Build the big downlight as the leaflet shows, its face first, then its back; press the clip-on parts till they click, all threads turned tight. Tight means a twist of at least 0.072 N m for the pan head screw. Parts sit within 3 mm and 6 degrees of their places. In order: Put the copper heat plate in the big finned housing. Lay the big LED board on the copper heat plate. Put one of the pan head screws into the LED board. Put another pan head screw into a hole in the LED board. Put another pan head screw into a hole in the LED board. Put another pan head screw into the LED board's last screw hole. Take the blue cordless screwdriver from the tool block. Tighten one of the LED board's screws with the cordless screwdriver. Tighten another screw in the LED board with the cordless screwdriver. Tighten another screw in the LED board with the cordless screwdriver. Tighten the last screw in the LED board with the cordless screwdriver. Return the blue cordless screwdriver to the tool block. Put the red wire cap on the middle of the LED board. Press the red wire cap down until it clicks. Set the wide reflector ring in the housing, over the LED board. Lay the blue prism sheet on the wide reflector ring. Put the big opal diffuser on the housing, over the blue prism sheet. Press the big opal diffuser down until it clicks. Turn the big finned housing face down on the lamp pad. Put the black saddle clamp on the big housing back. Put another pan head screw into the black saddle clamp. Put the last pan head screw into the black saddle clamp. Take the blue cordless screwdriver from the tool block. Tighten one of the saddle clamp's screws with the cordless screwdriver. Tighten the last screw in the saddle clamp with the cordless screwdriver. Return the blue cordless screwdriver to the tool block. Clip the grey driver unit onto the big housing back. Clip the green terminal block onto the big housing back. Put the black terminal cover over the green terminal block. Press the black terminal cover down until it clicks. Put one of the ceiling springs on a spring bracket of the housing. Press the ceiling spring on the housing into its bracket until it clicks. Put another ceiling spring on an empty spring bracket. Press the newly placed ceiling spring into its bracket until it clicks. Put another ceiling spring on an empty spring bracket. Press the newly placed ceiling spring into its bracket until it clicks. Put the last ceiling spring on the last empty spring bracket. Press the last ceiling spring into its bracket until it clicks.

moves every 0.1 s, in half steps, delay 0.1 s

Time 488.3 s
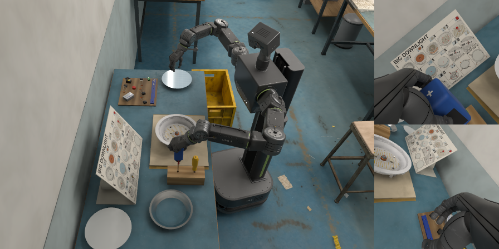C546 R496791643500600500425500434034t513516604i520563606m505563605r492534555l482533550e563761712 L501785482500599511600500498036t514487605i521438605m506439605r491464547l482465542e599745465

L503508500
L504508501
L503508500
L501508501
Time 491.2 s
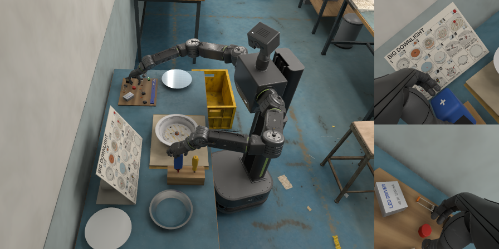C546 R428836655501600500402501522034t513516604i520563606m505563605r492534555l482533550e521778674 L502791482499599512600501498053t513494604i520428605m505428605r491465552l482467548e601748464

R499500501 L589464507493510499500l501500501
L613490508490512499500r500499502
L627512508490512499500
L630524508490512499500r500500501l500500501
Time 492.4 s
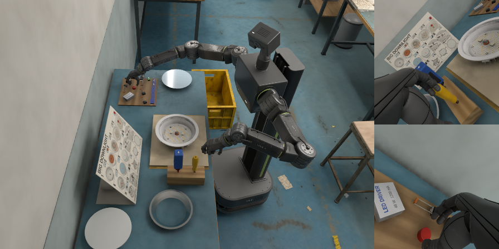C546 R427837655500600500403500523034t513516604i520563606m505563605r492534555l482533550e521779673 L542792484500600500599500485053t513494604i520428605m505428605r492466556l482467550e636764463

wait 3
R501498501
hold
hold
R500516506
R500534508
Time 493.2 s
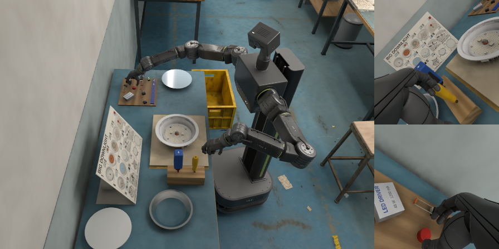C546 R427837656500600500403500523034t513516604i520563606m505563605r492534555l482533550e520779673 L542792484500600500599500485053t513494604i520428605m505428605r492466556l482467550e636764463

R500546508
R501544504
R501530501
hold
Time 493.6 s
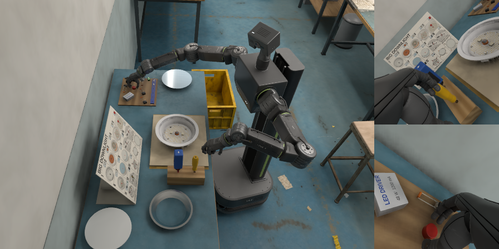C546 R426844657500600500403500523034t513516604i520563606m505563605r492534555l482533550e520782671 L542792484500600500599500485053t513494604i520428605m505428605r492466556l482467550e636764463

hold
Rt500503500i500496500m500497500
Rt500505500i500494500m500495500
Ri500494500
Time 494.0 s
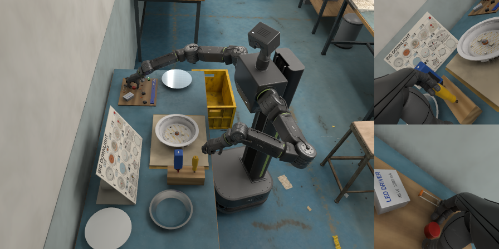C546 R426845657500600500403500523029t513518605i520560606m505560605r492534555l482533550e520782670 L542792484500600500599500485053t513494604i520428605m505428605r492466556l482467550e636764463

Rt500504500i500494500m500495500
Rt500504500i500494500m500495500
Rt500504500i500494500m500495500
Rt500504500i500493500m500495500
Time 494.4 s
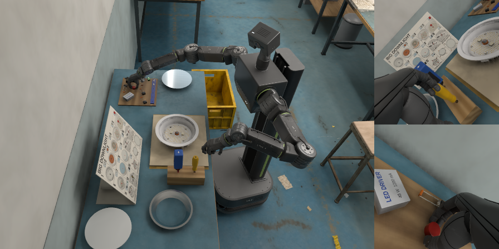C546 R426845657500600500403500523019t513522605i520553606m505555605r492534555l482533550e520782670 L542792484500600500599500485053t513494604i520428605m505428605r492466556l482467550e636764463

Rt500503499i500497499m500499499
Rt501510497i499495498m500497498r500500499l501500499
Rt501518495i498493497m500494497r500500497l501500498
Rt502519494i498491497m500493497
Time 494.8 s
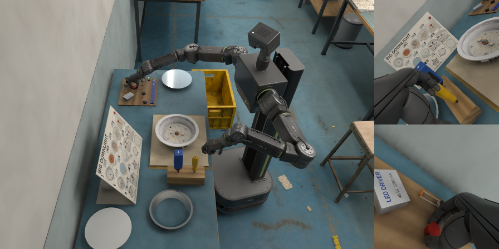C546 R426845657500600500403500523017t513523604i520552606m505554605r492534554l482533549e520782670 L542792484500600500599500485053t513494604i520428605m505428605r492466556l482467550e636764463

Rm499492497l501500498
Ri498490496m499491497r500500498l501500498
Rr500500498
Rr500500498l500500498
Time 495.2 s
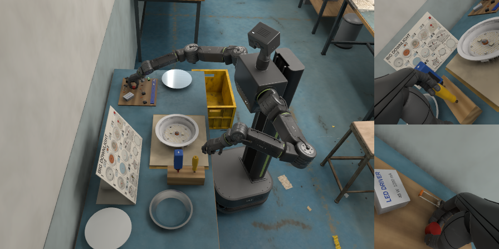C546 R426845657500600500403500523016t513524604i519552605m505553605r492534551l483533547e520782670 L542792484500600500599500485053t513494604i520428605m505428605r492466556l482467550e636764463

hold
Ri499490497m500492497r500500498l500500498
R501496501
R501492501
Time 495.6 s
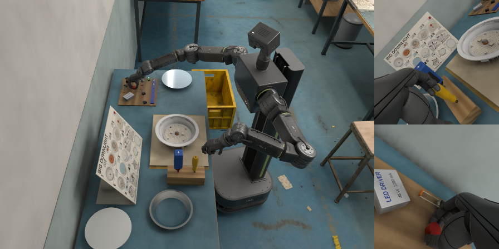C546 R426845657500600500403500523016t513524604i520552605m505553605r492534549l482533545e520782670 L542792484500600500599500485053t513494604i520428605m505428605r492466556l482467550e636764463

R501486501r500501498l500501499
R503478500
R513470487500498500500e501480516
R530462462499490499500
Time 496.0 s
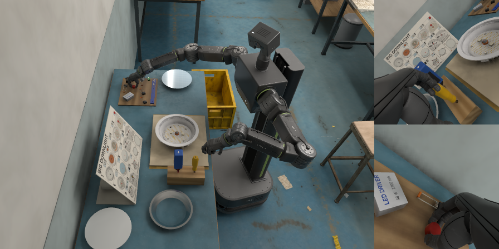C546 R426842656500600500403500523016t513524604i520551606m505553605r492534548l482534544e520781672 L542792484500600500599500485053t513494604i520428605m505428605r492466556l482467550e636764463

R549458436499484499500
R565460412500478500500
R573462401500476500500
R576464395500474500500
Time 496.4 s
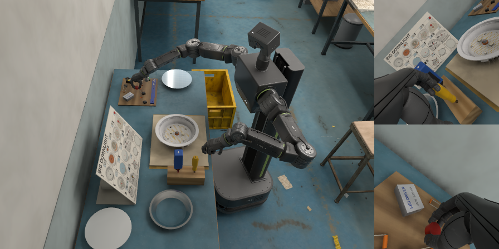C546 R435835643499600501401499513016t513524604i520551606m505553605r492534548l482534544e523777679 L542792484500600500599500485053t513494604i520428605m505428605r492466556l482467550e636764463

R578466394499472499500
R578468394499472499500e500484506
R579470392500474497500e496488496
R579470392500474497500e491492489
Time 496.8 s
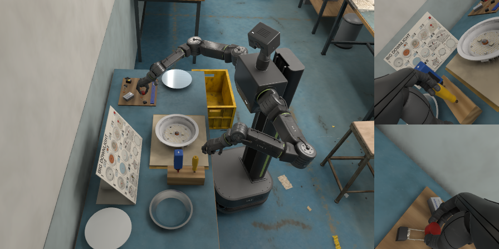C546 R448830625499600501400499497016t513524604i520551606m505553605r492534548l482534544e524775681 L542792484500600500599500485053t513494604i520428605m505428605r492466556l482467550e636764463

R579472392499474499500e487494482
R579474392499474499500
R579474392499472499500
R578476391499472499500
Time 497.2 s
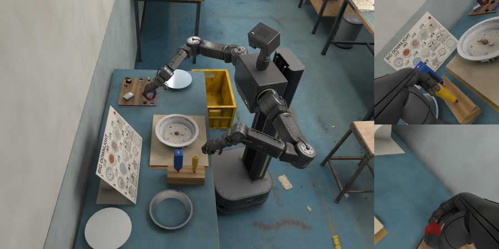C546 R461826607499600500402499483016t513524604i520551606m505553605r492534548l482534544e522775677 L542792484500600500599500485053t513494604i520428605m505428605r492466556l482467550e636764463

R578478391499474499500
R578478391499474499500
R578480394499474499500e474498443
R578482394500474500500e473492436
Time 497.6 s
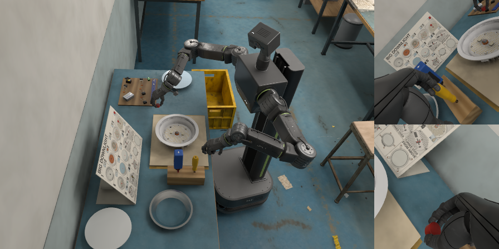C546 R473822589500600500405500468016t513524604i520551606m505553605r492534548l482534544e518775669 L542792484500600500599500485053t513494604i520428605m505428605r492466556l482467550e636764463

R579486392500474500500e472480429
R579488392500474500500e472464427
R579492392499474499500e474462421
R578496394499474499500t500517495r500501499l500501499e479472414
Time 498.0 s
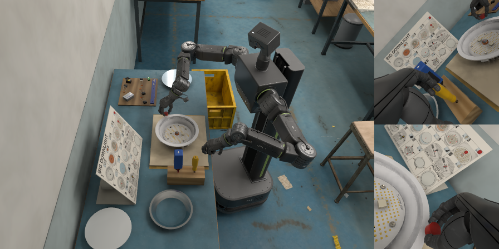C546 R486820570499600500411499454016t513524604i520551606m505553605r492534548l482534544e513770657 L542792484500600500599500485053t513494604i520428605m505428605r492466556l482467550e636764463

R575506399499474499500
R568516409500476500500
R554524429500480500500
R537530455500486500500
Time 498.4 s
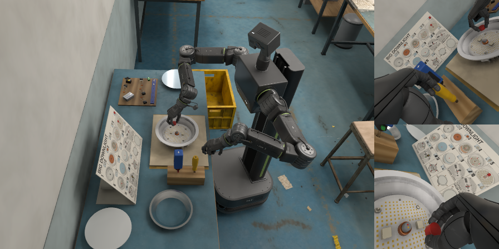C546 R498822554500600501419500442016t512524604i520551605m505553605r492535547l482535543e511770643 L542792484500600500599500485053t513494604i520428605m505428605r492466556l482467550e636764463

R521528476499490499500t503518494r499501500
hold
hold
hold
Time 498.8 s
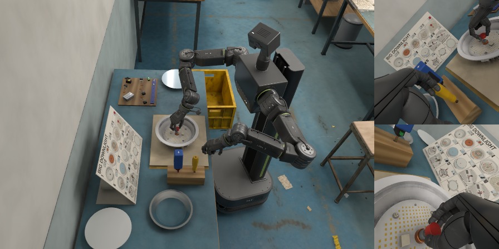C546 R500826551500600500421500438016t512524604i520551605m505553605r491536547l482535543e511773641 L542792484500600500599500485053t513494604i520428605m505428605r492466556l482467550e636764463

hold
hold
hold
hold
R501500504
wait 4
R501502501
R501504501
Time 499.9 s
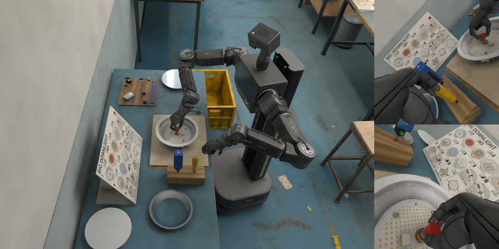C546 R500826551500600500421500438016t512524604i520551605m505553605r491536547l482535543e511773641 L542792484500600500599500485053t513494604i520428605m505428605r492466556l482467550e636764463

R503506500
R503506500
R503508500
R501508501
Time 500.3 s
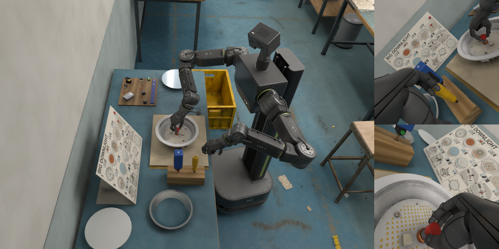C546 R500828550500600500421500438016t512524604i520551605m505553605r491536547l482535543e511774640 L542792484500600500599500485053t513494604i520428605m505428605r492466556l482467550e636764463

R500510503
R500510503
R501512504
R503512503
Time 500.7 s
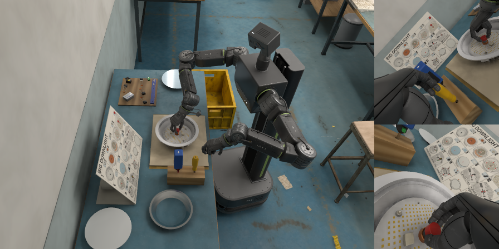C546 R500829550500600500421500438016t512524604i520551605m505553605r491536547l482535543e512775640 L542792484500600500599500485053t513494604i520428605m505428605r492466556l482467550e636764463

R503512503
R501512501
hold
hold
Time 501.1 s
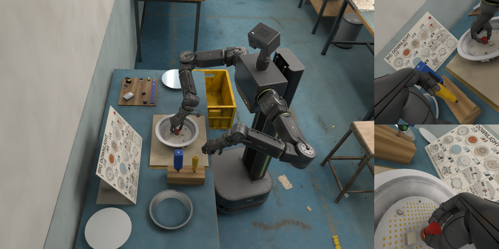C546 R500832550500600500421500438016t512524604i520551606m505554605r491536547l482535543e512776640 L542792484500600500599500485053t513494604i520428605m505428605r492466556l482467550e636764463

R503500503
hold
hold
Rt504525490i497486494m500487494
R503500503499500501500t505527489i497485494m500486494
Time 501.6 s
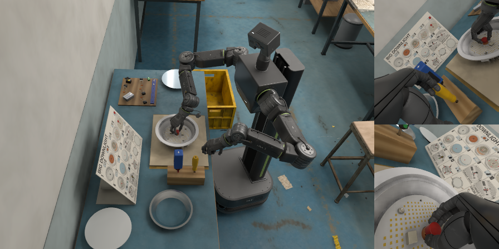C546 R500832550500600500421500438015t512524604i520551606m505554605r491536547l482535543e512777640 L542792484500600500599500485053t513494604i520428605m505428605r492466556l482467550e636764463

Rt505528488m500486493
R503502503
R503506503
R503508503
